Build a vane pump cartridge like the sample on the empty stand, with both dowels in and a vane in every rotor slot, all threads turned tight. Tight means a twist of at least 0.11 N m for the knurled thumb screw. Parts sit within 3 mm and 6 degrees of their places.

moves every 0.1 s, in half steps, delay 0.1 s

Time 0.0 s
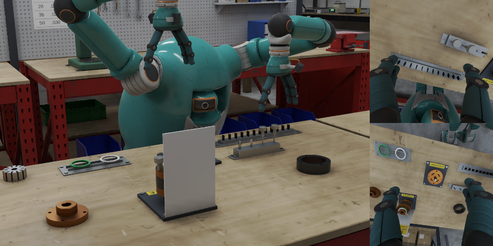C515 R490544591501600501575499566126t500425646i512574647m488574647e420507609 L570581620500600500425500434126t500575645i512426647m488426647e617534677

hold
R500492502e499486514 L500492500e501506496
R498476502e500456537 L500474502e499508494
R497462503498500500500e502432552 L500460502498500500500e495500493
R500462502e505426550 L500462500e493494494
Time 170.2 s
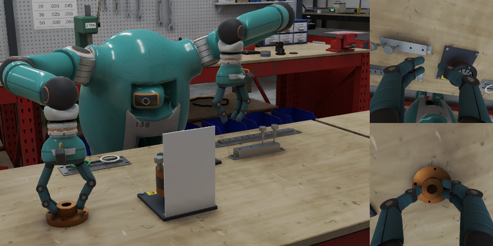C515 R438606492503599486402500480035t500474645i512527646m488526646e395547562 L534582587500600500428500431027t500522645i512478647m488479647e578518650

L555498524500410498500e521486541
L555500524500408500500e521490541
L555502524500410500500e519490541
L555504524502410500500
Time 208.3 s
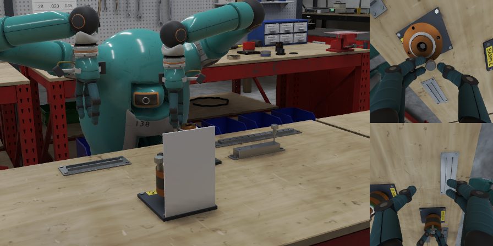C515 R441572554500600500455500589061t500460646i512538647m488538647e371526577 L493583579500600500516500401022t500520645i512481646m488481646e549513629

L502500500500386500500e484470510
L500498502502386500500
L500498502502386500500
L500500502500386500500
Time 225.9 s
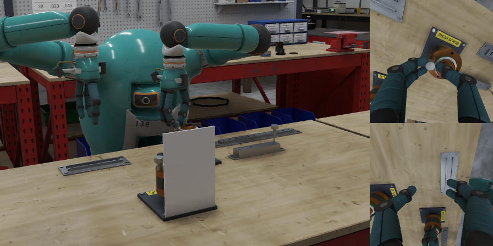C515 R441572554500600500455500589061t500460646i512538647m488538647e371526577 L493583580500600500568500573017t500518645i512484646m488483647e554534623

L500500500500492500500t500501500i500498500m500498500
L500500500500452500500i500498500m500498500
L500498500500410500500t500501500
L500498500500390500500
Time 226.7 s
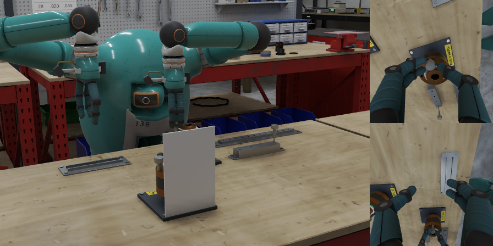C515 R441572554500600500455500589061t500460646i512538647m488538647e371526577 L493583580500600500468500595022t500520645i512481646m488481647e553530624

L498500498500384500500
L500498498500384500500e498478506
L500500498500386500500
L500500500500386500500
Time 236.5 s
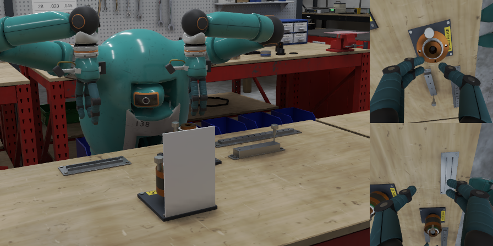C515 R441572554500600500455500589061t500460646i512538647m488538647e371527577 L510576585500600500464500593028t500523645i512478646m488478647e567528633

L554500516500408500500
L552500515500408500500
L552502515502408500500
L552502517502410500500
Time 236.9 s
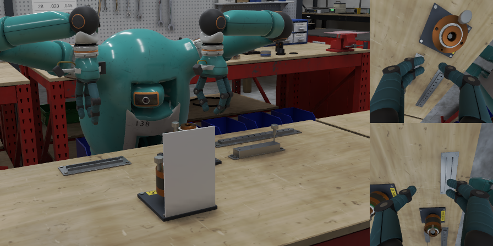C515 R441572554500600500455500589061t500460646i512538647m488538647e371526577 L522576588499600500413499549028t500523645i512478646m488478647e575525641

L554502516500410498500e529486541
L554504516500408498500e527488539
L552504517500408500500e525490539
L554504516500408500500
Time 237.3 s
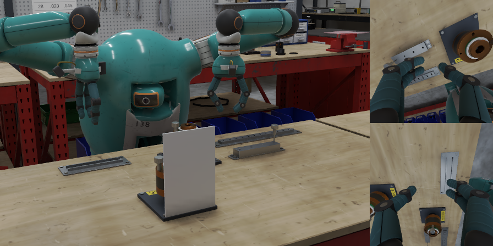C515 R441572554500600500455500589061t500460646i512538647m488538647e371526577 L533577592500600500401500484028t500523645i512478646m488478647e581523650

L554506516500410500500
L554504516500408498500
L552506517500408500500
L554508516500408500500e517492538
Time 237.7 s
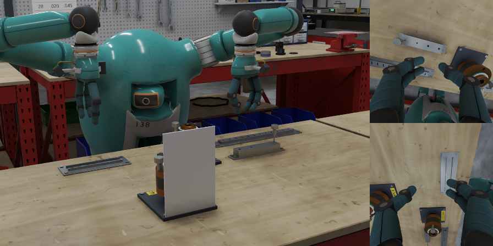C515 R441572554500600500455500589061t500460646i512538647m488538647e371527577 L545578595500600500434500425028t500523645i512478646m488478647e586523659

L554508516502410500500
L552510515500408500500
L552514517500408500500
L552514517500410498500
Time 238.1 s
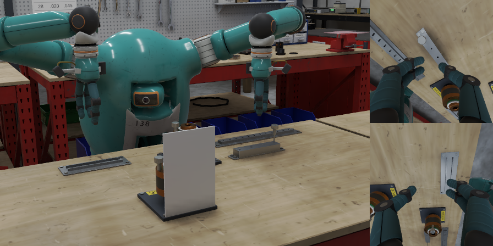C515 R441572554500600500455500589061t500460646i512538647m488538647e371526577 L557581599499600500496500400028t500523645i512478646m488478647e589522667

L550518515502416498500e511500530
L538528511500436500500e506502518
L522530507500460500500
L510522504500480500500
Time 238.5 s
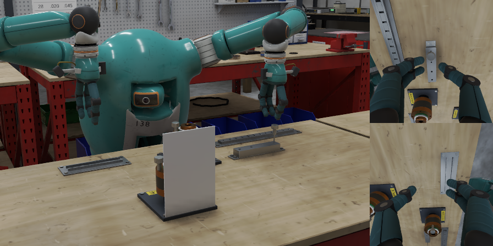C515 R441572554500600500455500589061t500460646i512538647m488538647e371526577 L565586601500600500543500410028t500523645i512478646m488478647e591523671

hold
hold
hold
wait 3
L500508500
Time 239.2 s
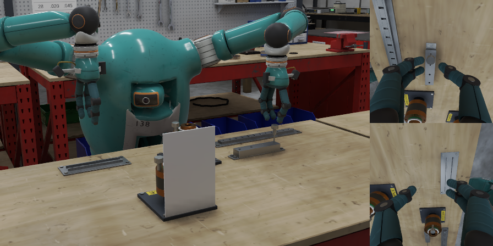C515 R441572554500600500455500589061t500460646i512538647m488538647e371526577 L565587601500600500545500411028t500523645i512478646m488478647e591523671

L502518500
L502524500
L502522500t500497500i500503500m500504500
L500518502t500490500i500509500m500505500
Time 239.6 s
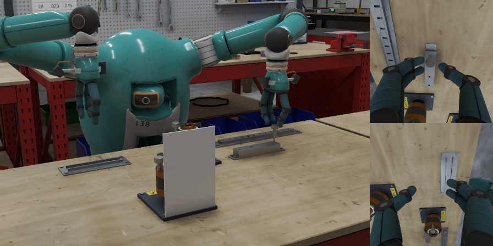C515 R441572554500600500455500589061t500460646i512538647m488538647e371526577 L566591601500600500545500411027t500523645i512479646m488479647e592525671

L500512500t500496500i500506500m500505500
L500506500t500496500i500504500m500505500
Lt500497500i500504500m500505500
Lt500497499i500502499m500502499
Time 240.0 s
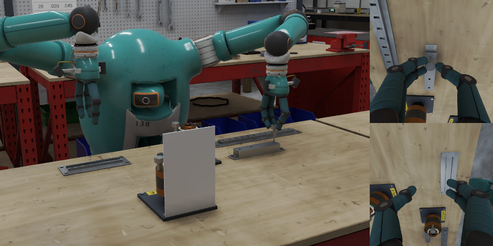C515 R441572554500600500455500589061t500460646i512538647m488538647e371526577 L566593601500600500545500411015t500516645i512485646m488485647e592526671

Lt500494498i500504499m500503498
Lt500492497i500505498m500505498
Lm500505498
Lt500492497i500507498m500506498
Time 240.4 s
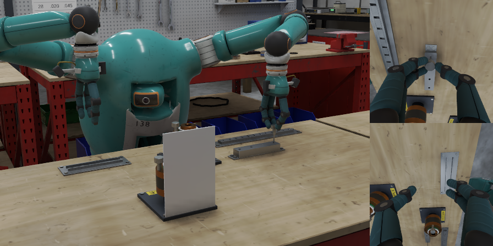C515 R441572554500600500455500589061t500460646i512538647m488538647e371526577 L566593601500600500545500411013t500515645i512485646m488485646e592526671

hold
hold
L500480500t500492497m500507498
L498458498
L488436496500492500500
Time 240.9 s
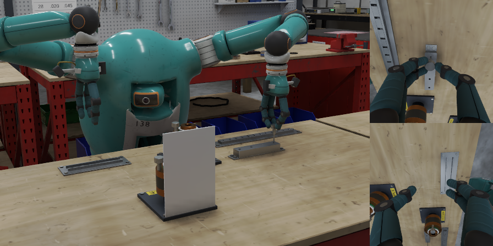C515 R441572554500600500455500589061t500460646i512538647m488538647e371526577 L566590601500600500545500411012t500515645i512486646m488486646e592524671

L472426493500482500500
L442426486500464500500e473460471
L413434476500446500500e463454457
L395446473500432500500e452454443
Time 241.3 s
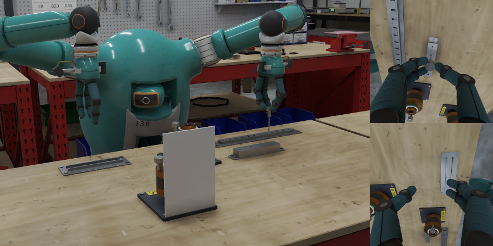C515 R441572554500600500455500589061t500460646i512538647m488538647e371527577 L557575599500600500562500421012t500515645i512486646m488486646e587516666

L387460473502428500500
L385470473500426500500
L383480471500424500500
L383488471500424500500
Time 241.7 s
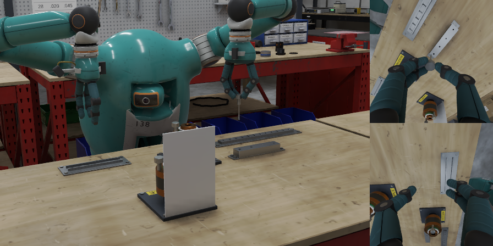C515 R441572554500600500455500589061t500460646i512538647m488538647e371527577 L533567593500600500593499464012t500515645i512486646m488486646e574508653

L389498473500428502500e424468446
L419516480500448502500
L454528489498468500500
L482522495
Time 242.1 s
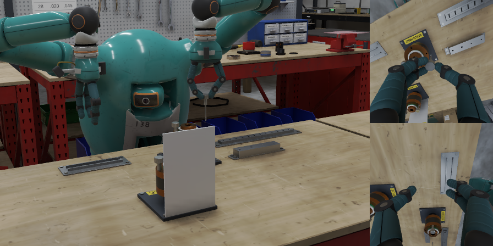C515 R440572554500600500455500589061t500460646i512538647m488538647e371527577 L512568588500600501600500508012t500515645i512486646m488486646e561504643

L496508498500496502500
L500500500500500502500
hold
hold
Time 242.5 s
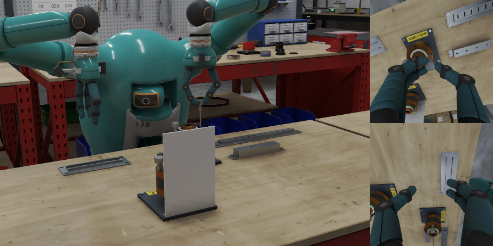C515 R441572554500600500455500589061t500460646i512538647m488538647e371527577 L511570588500600500599500512012t500515645i512486646m488486646e561504643

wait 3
Lt500491497i500508497m500506498
hold
hold
L502502500
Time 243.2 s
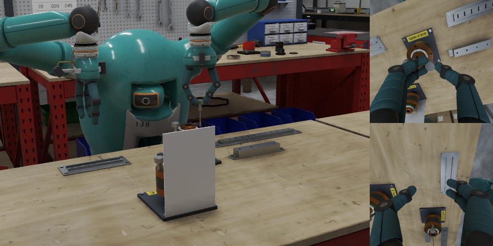C515 R441572554500600500455500589061t500460646i512538647m488538647e371527577 L511570588500600500599500511012t500515645i512486646m488486646e561504643

L504506500502500504500
L504508500
L502506500
L500506500
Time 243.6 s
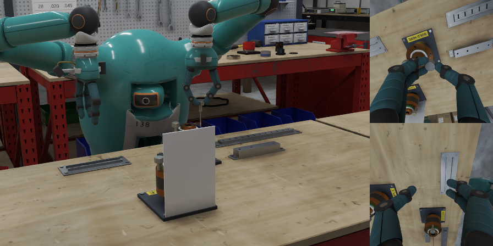C515 R441572554500600500455500589061t500460646i512538647m488538647e371527577 L511571588498600501599502511012t500515645i512486646m488486646e562505643

L500508500
L500508500
L500508500
L500508500
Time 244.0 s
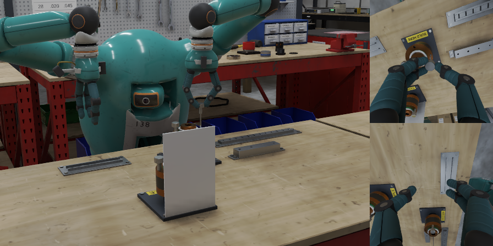C515 R441572554500600500455500589061t500460646i512538647m488538647e371527577 L511573588498600501599502511012t500515645i512486646m488486646e563506642

L500510500
L500510500
L500510500
L500512500
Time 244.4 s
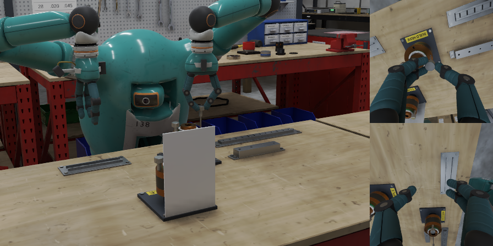C515 R441572554500600500455500589061t500460646i512538647m488538647e371527577 L511575588498600501599502511012t500515645i512486646m488486646e563507642

L500512500
L500512500
L500512500
L500512500
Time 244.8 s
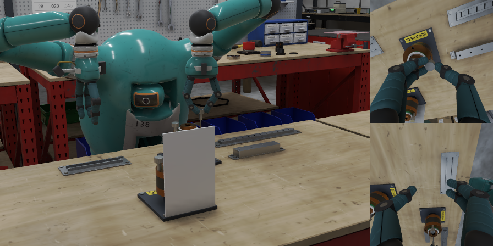C515 R441572554500600500455500589061t500460646i512538647m488538647e371527577 L511578588498600501599502512012t500515645i512486646m488486646e563508641

L500510500
L500510500
L500512500
L500512500
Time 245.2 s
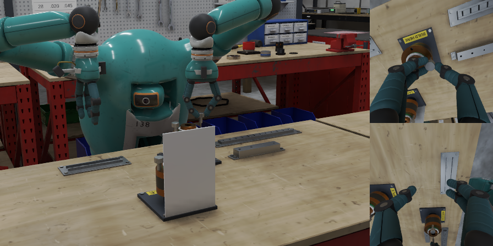C515 R441572554500600500455500589061t500460646i512538647m488538647e371527577 L511580588498600501599502512012t500515645i512486646m488486646e563509641

L500510500
L498510500
L498510500
L500508500
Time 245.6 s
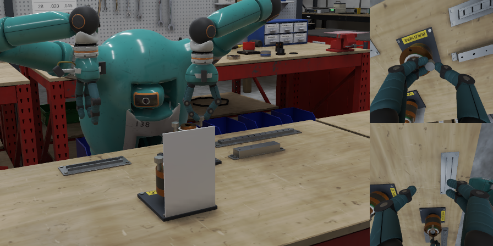C515 R441572554500600500455500589061t500460646i512538647m488538647e371527577 L511582588498600501599502511012t500515645i512486646m488486646e563510640

L502506500
L502508500
L502508500
L500500500
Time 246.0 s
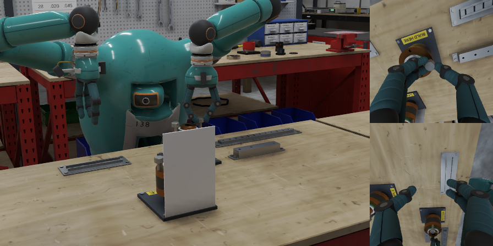C515 R440572554500600500455500589061t500460646i512538647m488538647e371527577 L511583588498600501599502511011t500514645i512486646m488485646e564510640

hold
L502500500
L502500500
hold
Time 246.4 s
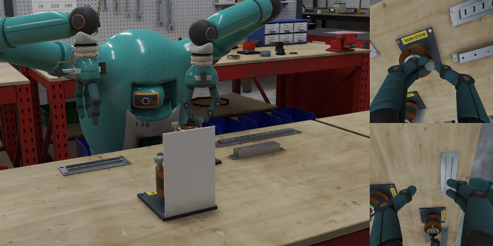C515 R441572554500600500455500589061t500460646i512538647m488538647e371527577 L511583588498600501599502511012t500514645i512486646m488485646e564510640

hold
L500500498498548498500t500491496i500509496
L500500498498596496500t500490496i500510496m500507498
L500500498498616498500
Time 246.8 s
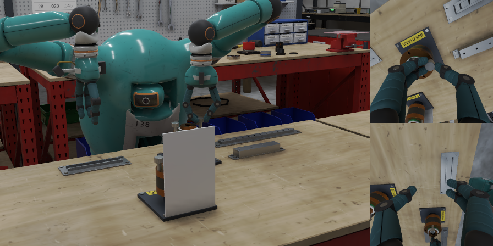C515 R441572554500600500455500589061t500460646i512538647m488538647e371527577 L511583588500600500597500477011t500514645i512486646m488485646e564512639

L500500498500614500500
L498500498500616500500e506518494
L498500496500616500500
L498500498500616500500
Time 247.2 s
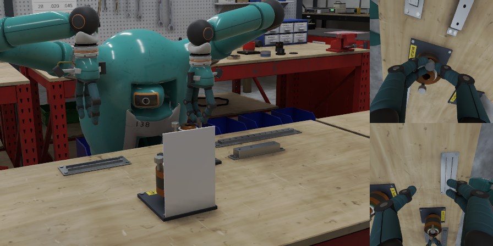C515 R441572554500600500455500589061t500460646i512538647m488538647e371527577 L511583587500600500546500411011t500514645i512486646m488485646e566517637

L500500498500616500500
L498502498498618500500
L498502500498616500500
L498500500500616500500e502516494
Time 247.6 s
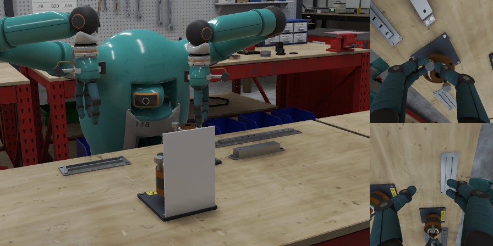C515 R441572554500600500455500589061t500460646i512538647m488538647e371527577 L510583587500600500463500407011t500514645i512486646m488485647e567523636

L500500500500616500500
L500502500500616500500
L500502500500616500500
L500500502500618500500e502514496
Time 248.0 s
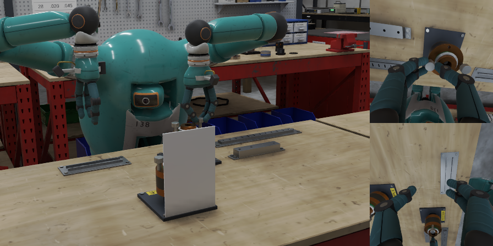C515 R440572554500600500455500589061t500460646i512538647m488538647e371527577 L510583588500600500405500468011t500514645i512486646m488486647e568527635

L500500502500616500500
L500502502500616500500
L500502502500616500500
L502500500500616500500
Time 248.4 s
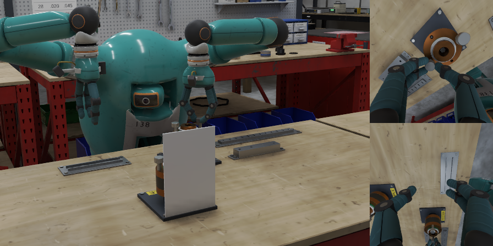C515 R441572554500600500455500589061t500460646i512538647m488538647e371527577 L510583588500600500414500551011t500514645i512487646m488486646e569531634

L502502500500616500500e502512498
L502502500500616500500
L502500500500616500500
L502500500502616500500
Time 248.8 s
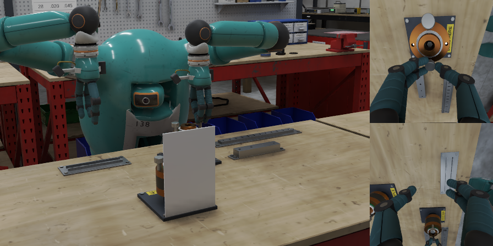C515 R441572554500600500455500589061t500460646i512538647m488538647e371527577 L510583589500600500482500598011t500515645i512487646m488486646e569534634

L504502500502618500500t500492496i500506498m500505498
L504502500500618502500t500497499i500502499m500502499
L502502500500608500500t500501500i500499500m500499500e502508500
L502502500500568500500t500502500i500498500m500498500
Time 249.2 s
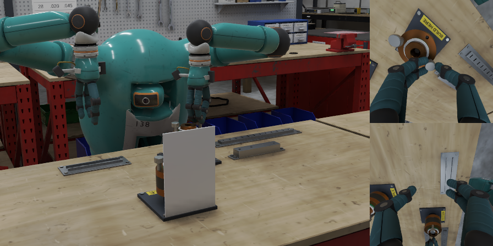C515 R441572554500600500455500589061t500460646i512538647m488538647e371527577 L511583589500600500562500578013t500515645i512485646m488486646e570537633

L500500500500526500500t500503500i500497500m500497500
Lt500503500m500496500
L500500500i500498500
L500500500500492500500
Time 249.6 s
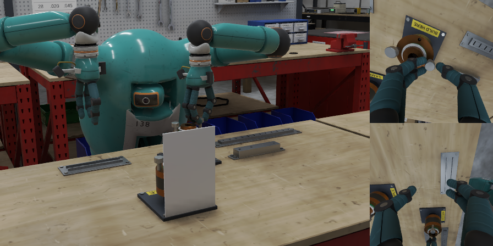C515 R441572554500600500455500589061t500460646i512538647m488538647e371527577 L511583589500600500571500571020t500519645i512482646m488482646e570537633

L498500498500452500500t500502500
L498498498500408500500
L498498498500390500500i500499500
L498500500500386500500e498484502
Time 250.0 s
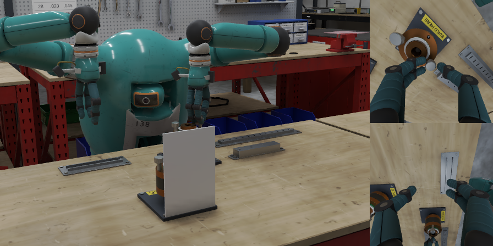C515 R441572554500600500455500589061t500460646i512538647m488538647e371527577 L510583588500600500523500597022t500520645i512482646m488481646e570536633

L498500500500384500500
L498500500500384500500
L500498500500384500500e498482504
L500500500500386500500
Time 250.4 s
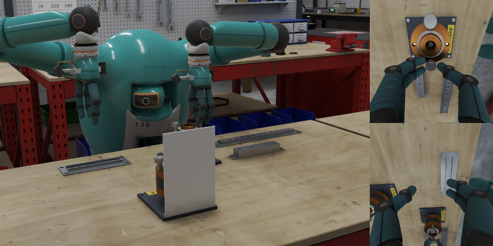C515 R441572554500600500455500589061t500460646i512538647m488538647e371527577 L510583588500600500442500581023t500521645i512481646m488481646e569532634

L500500498500384500500
L500502498500384500500e496478504
L498498498498384500500
L500498498500384500500
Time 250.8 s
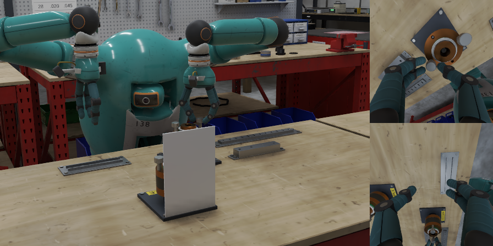C515 R441572554500600500455500589061t500460646i512538647m488538647e371526577 L510583588500600500400500509023t500521645i512481646m488481646e569528635

L500500500500386500500
L500500498500384500500
Re500502500 L500500498500386500500e494478504
L502500498500384500500
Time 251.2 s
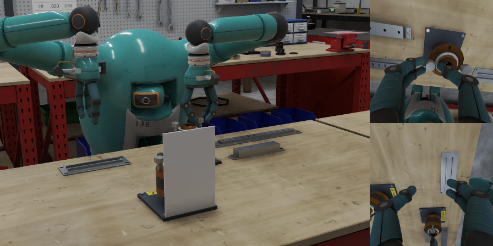C515 R441572554500600500455500589061t500460646i512538647m488538647e371527577 L510583587500600500427500431023t500521645i512481646m488481646e568524635

L502500500500384500500
L502498500500386500500
L502500500500384500500e492478504
L502500500500384500500
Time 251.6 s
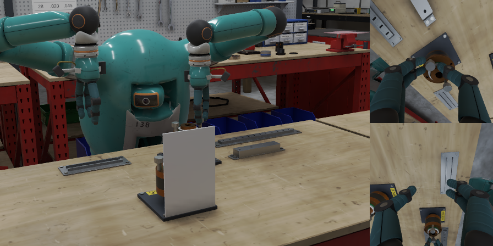C515 R441572554500600500455500589061t500460646i512538647m488538647e371527577 L510583587500600500504500400023t500521645i512481646m488481646e567520637

L502500500500384500500
L502502502500384500500e488472506
L500500502500386500500
L500498502500386500500
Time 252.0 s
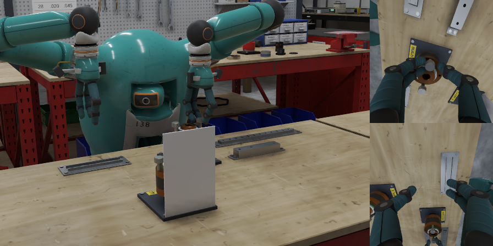C515 R441572554500600500455500589061t500460646i512538647m488538647e371527577 L511583588500600500578500438023t500521645i512481646m488481646e565515638

L500500502500384500500
L500500502500384500500t500496500i500503500m500504500
L500500500500384500500t500495500i500504500m500505500
L500500500500392500500t500495500m500505500e484474506
